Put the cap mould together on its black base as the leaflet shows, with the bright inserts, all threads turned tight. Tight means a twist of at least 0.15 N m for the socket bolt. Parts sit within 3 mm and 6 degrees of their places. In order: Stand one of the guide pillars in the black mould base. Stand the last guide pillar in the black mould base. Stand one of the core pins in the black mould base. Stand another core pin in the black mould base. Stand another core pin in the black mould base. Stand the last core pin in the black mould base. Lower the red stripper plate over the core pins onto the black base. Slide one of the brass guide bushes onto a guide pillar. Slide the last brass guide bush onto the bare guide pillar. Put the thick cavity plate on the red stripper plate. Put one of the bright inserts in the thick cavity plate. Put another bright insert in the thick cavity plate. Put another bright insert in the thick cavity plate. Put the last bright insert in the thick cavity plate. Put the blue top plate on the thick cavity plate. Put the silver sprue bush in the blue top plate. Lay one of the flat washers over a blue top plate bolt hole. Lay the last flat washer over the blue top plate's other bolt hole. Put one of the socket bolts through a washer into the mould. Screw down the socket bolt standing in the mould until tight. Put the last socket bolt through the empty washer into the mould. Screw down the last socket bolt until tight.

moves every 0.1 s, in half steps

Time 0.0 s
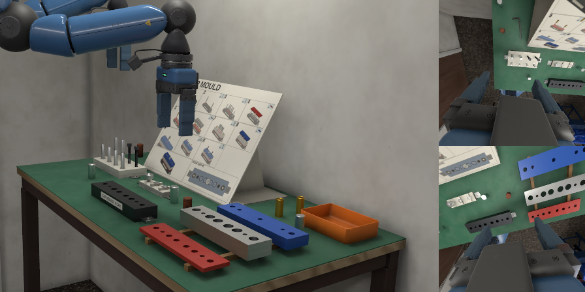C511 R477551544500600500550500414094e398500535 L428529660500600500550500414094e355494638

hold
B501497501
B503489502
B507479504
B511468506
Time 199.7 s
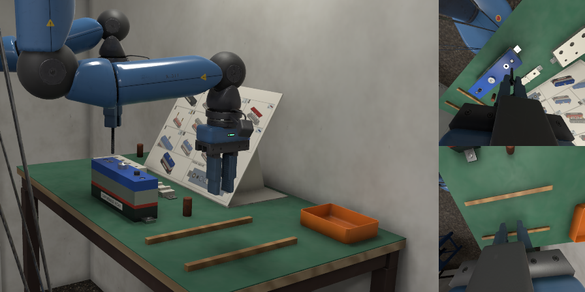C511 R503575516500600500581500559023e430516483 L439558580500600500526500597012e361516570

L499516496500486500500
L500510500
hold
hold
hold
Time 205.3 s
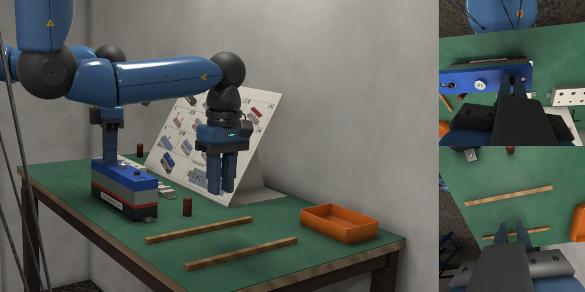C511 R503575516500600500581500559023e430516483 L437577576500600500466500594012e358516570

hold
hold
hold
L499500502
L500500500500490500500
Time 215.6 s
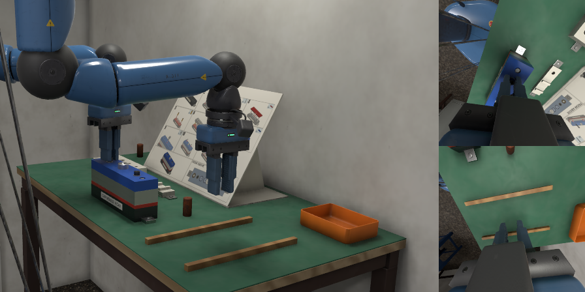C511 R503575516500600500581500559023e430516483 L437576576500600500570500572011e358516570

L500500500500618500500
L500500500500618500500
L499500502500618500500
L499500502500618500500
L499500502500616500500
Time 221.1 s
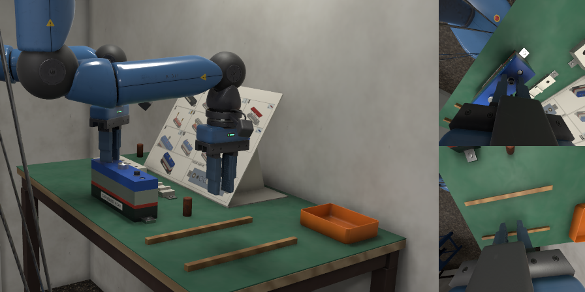C511 R503575516500600500581500559023e430516483 L437577576500600500530500595021e358516570

L500498500500476500500
hold
L499500502
hold
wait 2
L499500502500548500500
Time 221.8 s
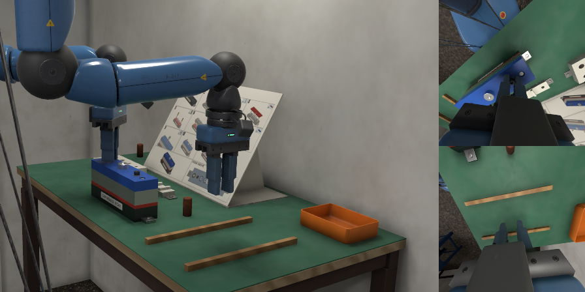C511 R503575516500600500581500559023e430516483 L437576576500600500520500598012e358516570

L499500502500598500500
L499500502500616500500
L499500502500618500500
L499500502500618500500
L499500502500618500500
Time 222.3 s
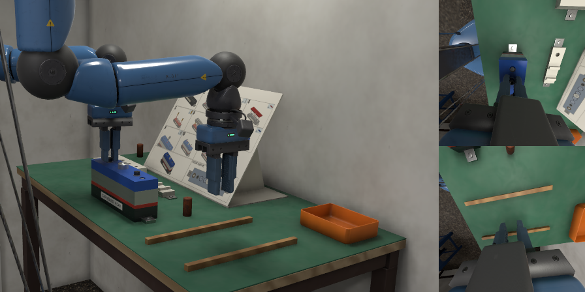C511 R503575516500600500581500559023e430516483 L437576576500600500594500535012e358516570

L499500502500618500500
L499500502500618500500
L499500502500620500500
L499500502500620500500
L499500502500618500500
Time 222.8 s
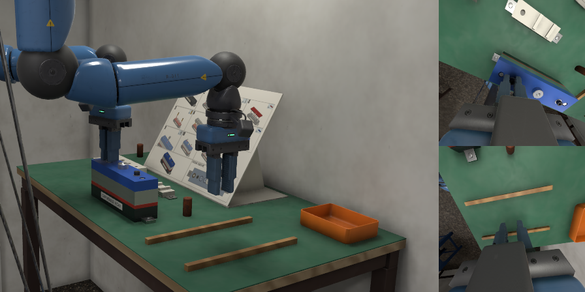C511 R503575516500600500581500559023e430516483 L438576576500600500573500432012e358516570

L499500502500618500500
L499500502500618500500
L499500502500618500500
L499500502500618500500
L499500502501618498500
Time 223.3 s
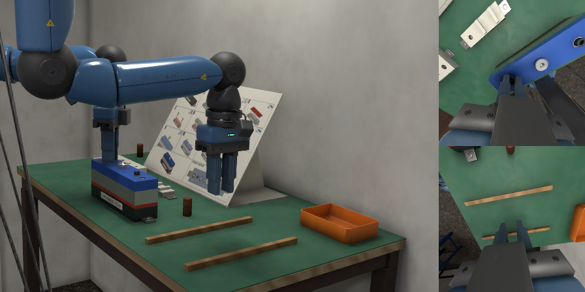C511 R503575516500600500581500559023e430516483 L438576576500600500473500404012e358516570

L499500502501618498500
L499500502502618501500
L499500502502618501500
L499500502502618501500
L499500502500618500500
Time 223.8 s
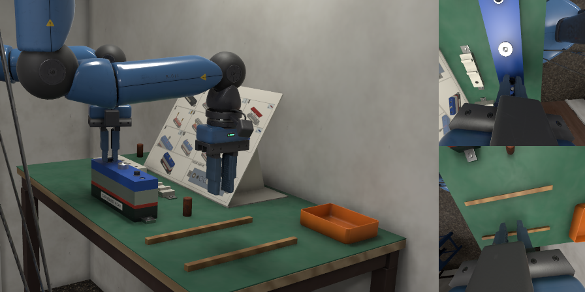C511 R503575516500600500581500559023e429516483 L438577576500600500402500480012e358516570

L499500502500618500500
L499500502500618500500
L499500502500618500500
L499500502501618498500
L499500502501610498510
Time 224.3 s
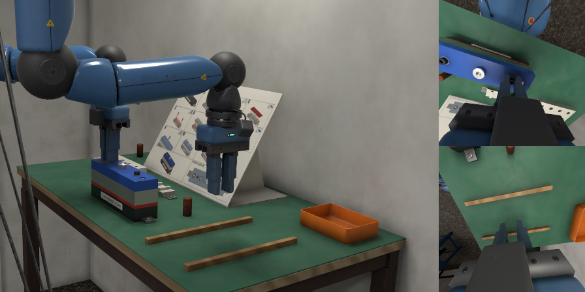C511 R503575516500600500581500559023e430516483 L437577576500600500439501579012e358516570

L499500502500570500509
hold
hold
L500500500500492500500
L500500500500452500500
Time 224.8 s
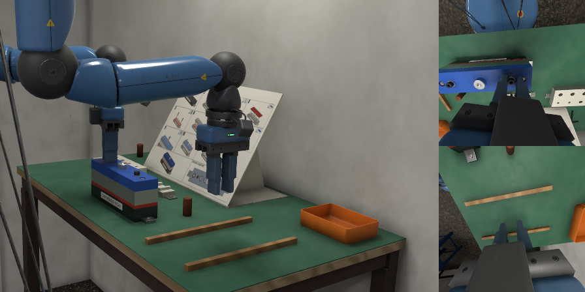C511 R503575516500600500581500559023e430516483 L437577576500600499463501593021e358516570

L500500500500408500500
L498498499500388500500
L498498499502386501500
L500500500502386501500
L500500500500386500500
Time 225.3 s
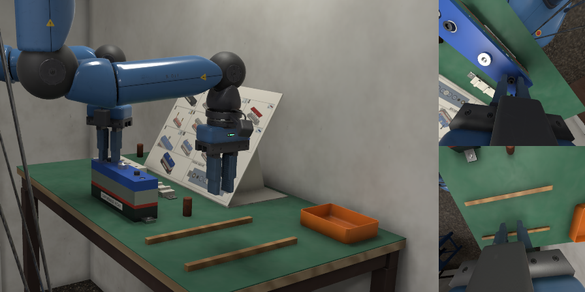C511 R503575516500600500581500559023e430516483 L437577576500600500402500521021e358516570

L500498500500384500500
L500498500500384500500
L500498500500386500500
L500500500500386500500
L500500500500384500500
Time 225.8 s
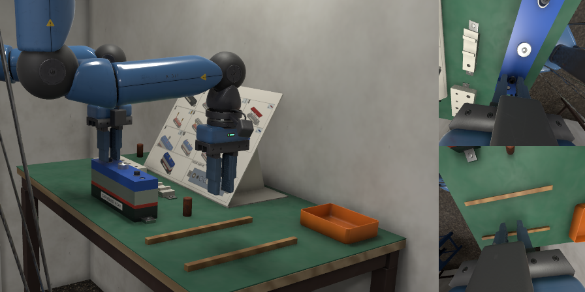C511 R503575516500600500581500559023e430516483 L437576576500600500436500423021e358516570

L500498500500384500500
L500498500500384500500
L500498500501384498500
L500500500500386500500
L500500500500386500500
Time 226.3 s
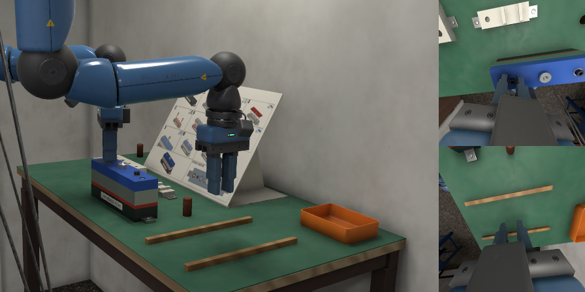C511 R503575516500600500581500559023e430516483 L437576576500600500539501408021e358516570

L500498500500384500500
L500498500500384500500
L500498500500384500500
L500500500500386500500
L500500500501386498500
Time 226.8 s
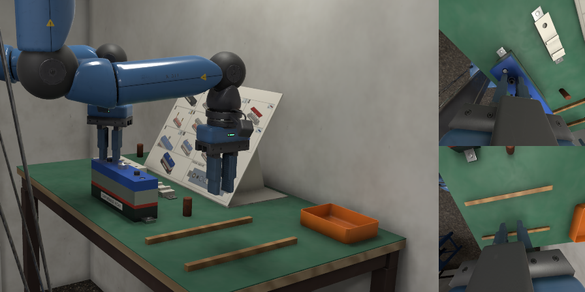C511 R503575516500600500581500559023e430516483 L437576576499600500600501491021e358516570

L501498498501384498500
L499498497500384500500
L498498499500384500500
L500500500500386500500
L500500500500394500479
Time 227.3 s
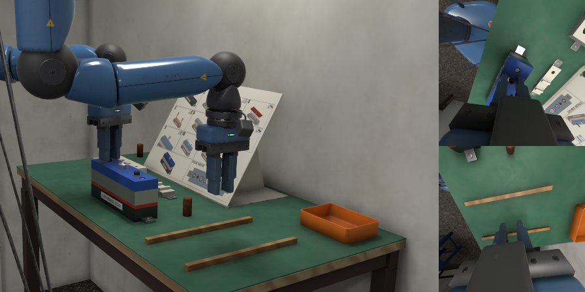C511 R503575516500600500581500559023e430516483 L437576576500600500554500584021e358516570

L500500500500434500500
L500498500500476500500
hold
hold
hold
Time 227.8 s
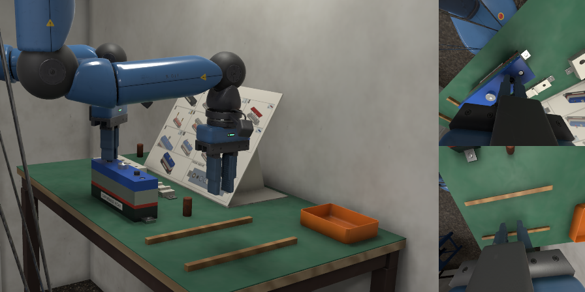C511 R503575516500600500581500559023e430516483 L437576576499600500526500597011e358516570

hold
hold
L500500500501548498500
L500500500501596498500
L500500500500614500500
L500500500500616500500
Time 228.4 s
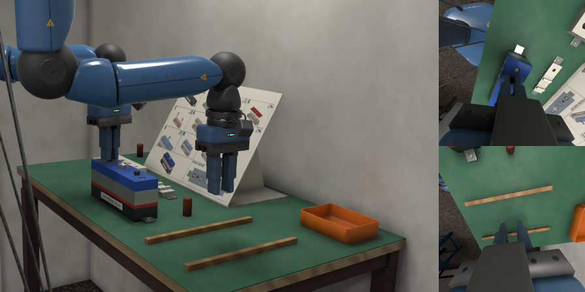C511 R503575516500600500581500559023e430516483 L437576576500600500574500567010e358516570

L500500500500616500500
L500500500500614500500
L500502500500614500500
L498504499500616500500
L498506499502616501500
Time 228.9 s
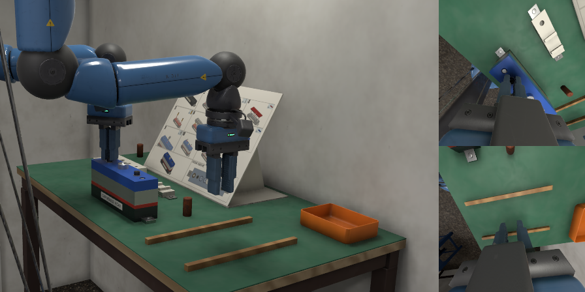C511 R503575516500600500581500559023e430516483 L438576576500600500594500465010e358516570

L497508501502614501500
L497510501499616502500
L497512501499616502500
L497514501501616503500
L497514501502616501500
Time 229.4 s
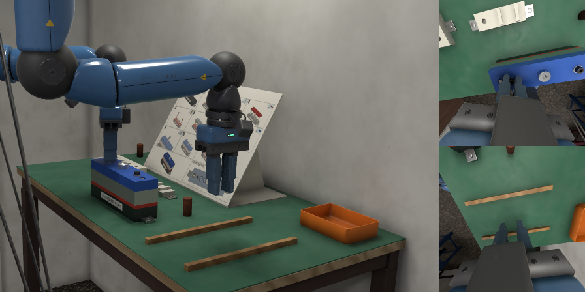C511 R503575515500600500581500559023e430516483 L438576576500600500513500401013e358516570

L497514501500616500500
L495516502501616503500
L495516502501616503500
L494516504501616503500
L494516504502616501500
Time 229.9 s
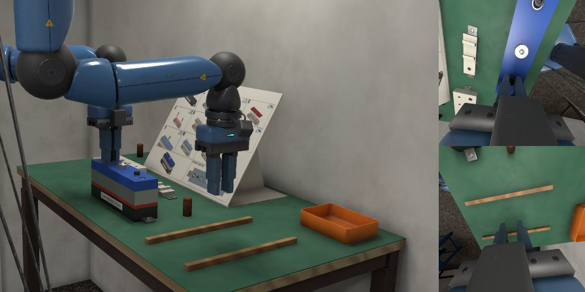C511 R503575515500600500581500559023e429516483 L438576575501600500418500443013e358516570

L496516505502616501500
L498516506502616501500
L498516506502616501500
L500512506500616500500
L500510506500616500500
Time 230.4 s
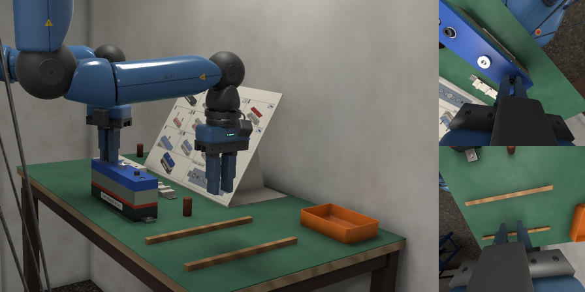C511 R502575515500600500581500559023e429516483 L437576575500600500411500546013e358516570

L501506504500616500500
L501504503500608500500
L499502502500566500500
L497502501500524500500
L497502501
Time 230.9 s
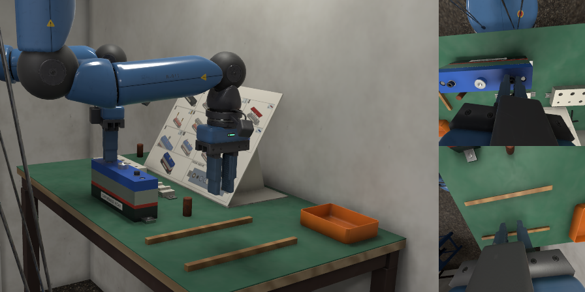C511 R503575516500600500581500559023e430516483 L438576576500600500465501594012e358516570

hold
L497502501500500500510
L497502501500500500509
hold
hold
L500496500500500500539
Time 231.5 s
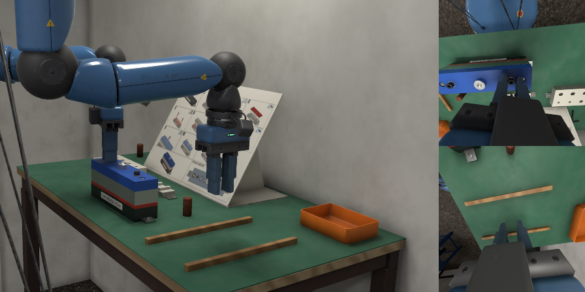C511 R503575516500600500581500559023e430516483 L437577576500600500465501594021e358516570

L498476506500498500500
L494456517500494500500
L480452544500482500500
L469458570500472500500
L465460583502468501500
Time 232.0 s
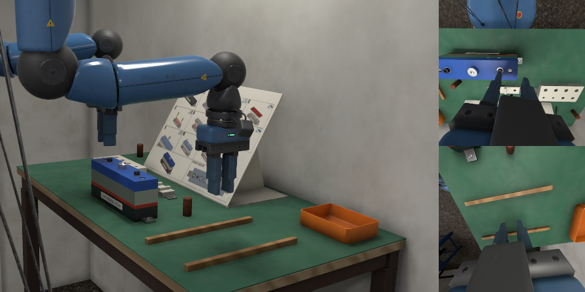C511 R503575516500600500581500559023e430516483 L433567585501600499454501589050e355515568

L465462583502468501500
L469468572502472501500
L476476555502478501500
L487486531501488503500
L496494511
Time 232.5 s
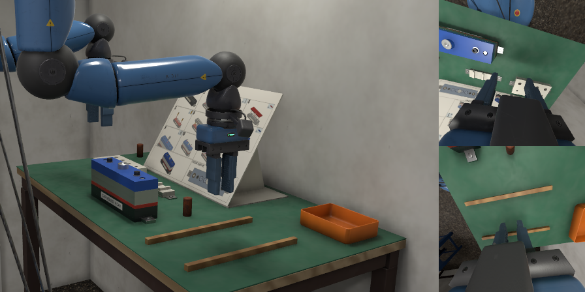C511 R503575516500600500581500559023e429516483 L426559602500600500436500576059e357515565

L499500502500500500500
hold
L500500500
hold
hold
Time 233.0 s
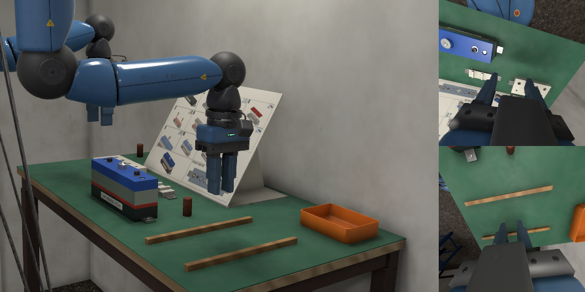C511 R503575516500600500581500559023e430516483 L426559602500600500436500576059e357515565

hold
hold
hold
hold
hold
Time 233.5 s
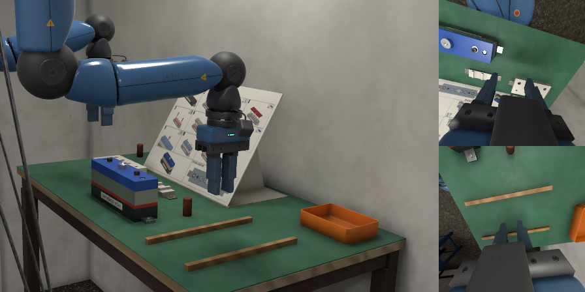C511 R503575516500600500581500559023e430516483 L426559602500600500436500576059e357515565

done
